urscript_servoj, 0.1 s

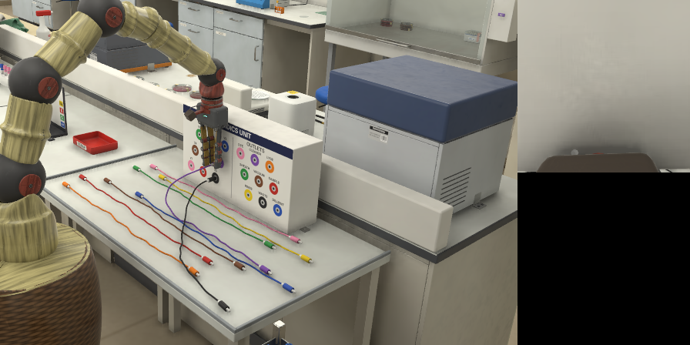R joints -5 18 25 81 0 53 4, 662 58 134, 5 0 -100, 2 -100 0, 25. Torso joints 131. Base. Camera -499 -1369 889, 63 67 -39, 74 -67 4
servoj([-0.0909, 0.3071, 0.4389, 1.4196, -0.0006, 0.9215, 0.0753])
rq_move(207)
set_torso([0.131])
set_base([0.000, 0.000, 0.0000])

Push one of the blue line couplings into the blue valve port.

servoj([-0.0942, 0.2878, 0.4322, 1.4278, -0.0008, 0.9384, 0.0788])
set_base([0.000, 0.000, 0.0002])
